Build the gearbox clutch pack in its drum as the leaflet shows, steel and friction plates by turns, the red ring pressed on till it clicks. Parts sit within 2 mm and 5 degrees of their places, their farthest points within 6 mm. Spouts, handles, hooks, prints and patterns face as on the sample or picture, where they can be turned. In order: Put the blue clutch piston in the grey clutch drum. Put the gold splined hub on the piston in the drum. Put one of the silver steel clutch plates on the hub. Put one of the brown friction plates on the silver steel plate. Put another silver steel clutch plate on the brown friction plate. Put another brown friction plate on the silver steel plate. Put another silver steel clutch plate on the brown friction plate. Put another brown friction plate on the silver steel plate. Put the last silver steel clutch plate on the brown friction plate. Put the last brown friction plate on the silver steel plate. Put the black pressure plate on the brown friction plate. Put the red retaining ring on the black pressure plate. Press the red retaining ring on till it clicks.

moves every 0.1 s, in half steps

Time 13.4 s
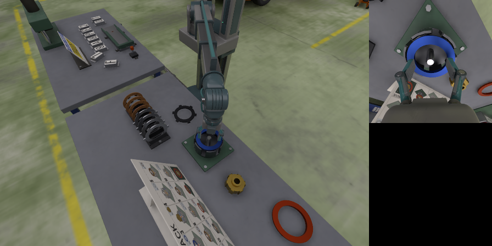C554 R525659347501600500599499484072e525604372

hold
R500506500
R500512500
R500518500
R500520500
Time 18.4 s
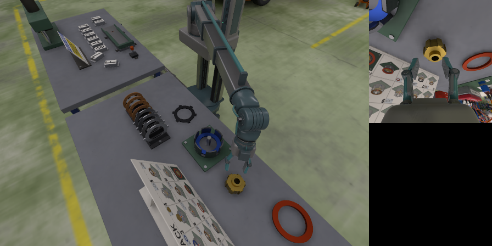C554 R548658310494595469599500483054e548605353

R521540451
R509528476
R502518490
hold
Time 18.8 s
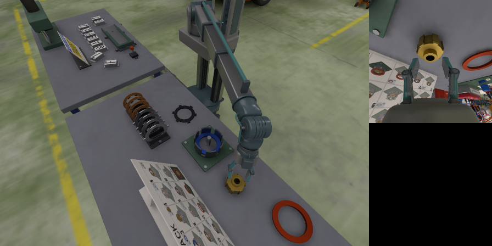C554 R550663305494594467599500483054e550610349

hold
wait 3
R500512496
R498526492
R499536487
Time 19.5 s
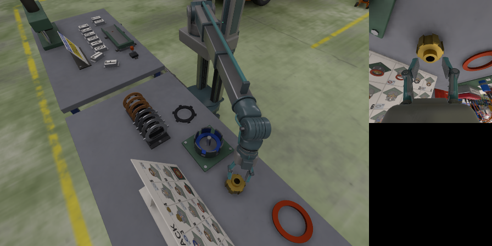C554 R550664305494594467599500484054e550612349

R496538486
R498528490
hold
hold
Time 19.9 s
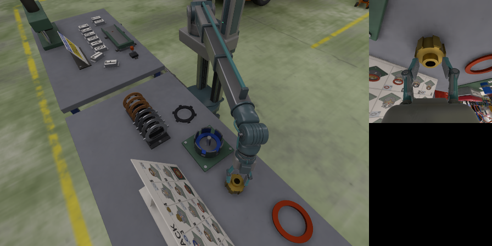C554 R549669303494594467599500484054e550616347

hold
hold
R500500500498500501460
R500500500498500501460
R500500500500500500460
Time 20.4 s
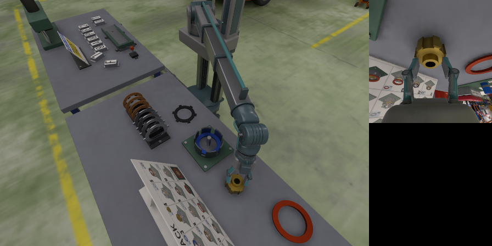C554 R549669303494594466599500484050e550616347

hold
R500500500500500500460
R500500500500500500490
R500500500500500500490
R500500500500500500490
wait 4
R500486500
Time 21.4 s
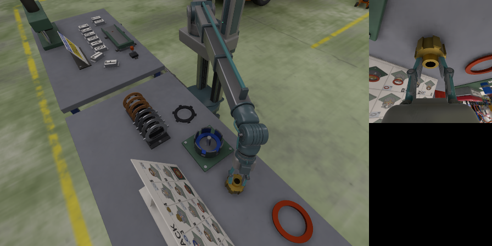C554 R549669303494594466599500483037e550616347

R499468503
R492440512
R484414527
R468404559498496501500
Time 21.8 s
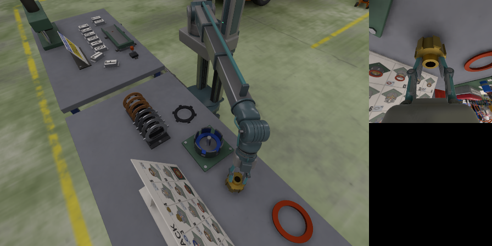C554 R549663304494594467599500483037e549611348

R451410584498494501500
R438418605500492500500
R432424615500492500500
R431430618500490500500
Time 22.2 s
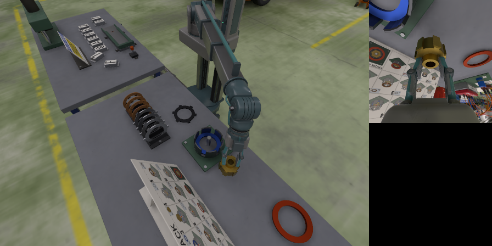C554 R540651318495594466599500487037e541600362

R434434621500490500500
R435438622500488500500
R439448621500486500500
R448472608500486500500
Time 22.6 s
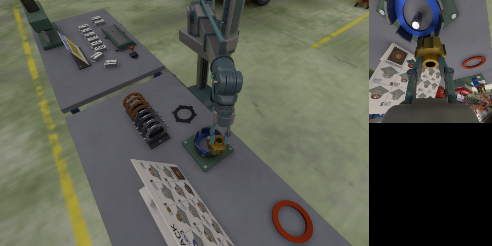C554 R530642336498594466600500493037e531592380

R461496586500488500500
R476516557
R487524530
R495518513498498501500
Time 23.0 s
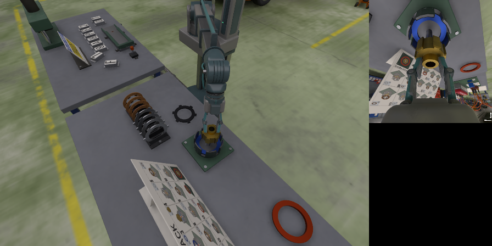C554 R525643347499594466600500498037e526593391

hold
hold
R499496503
hold
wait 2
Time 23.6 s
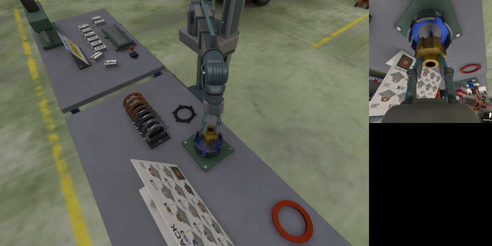C554 R525645348499594466600500499037e525595392

hold
hold
R500494504
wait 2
R499504503
R499516503
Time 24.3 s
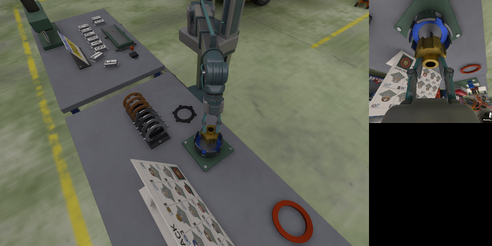C554 R525645348499594466600500499037e525595392

R499534503
R499548503
R499554503
R499554503
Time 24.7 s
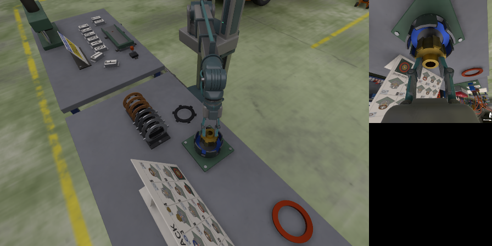C554 R525653348499594466600500499037e525601393

R499548503
R501540502
R501534502
R501526502
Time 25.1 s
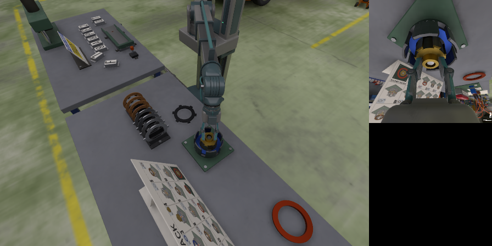C554 R525660348499594466600500499037e525608393

hold
hold
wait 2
R501500502500500500510
R501500502500500500505
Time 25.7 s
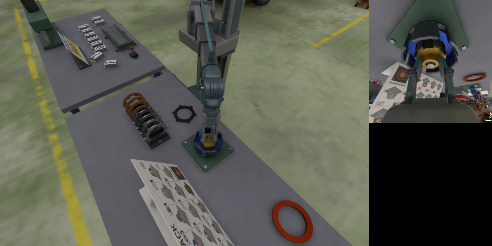C554 R525662348499594466600500499037e525610393

hold
hold
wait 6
R499502498
hold
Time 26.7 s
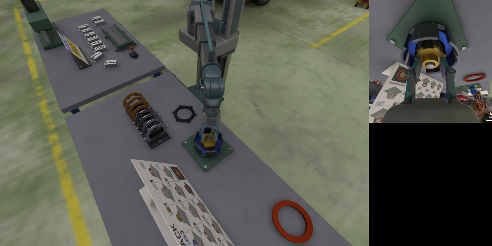C554 R525662348499594466600500499042e525610393

hold
hold
hold
R500484500
R498466501
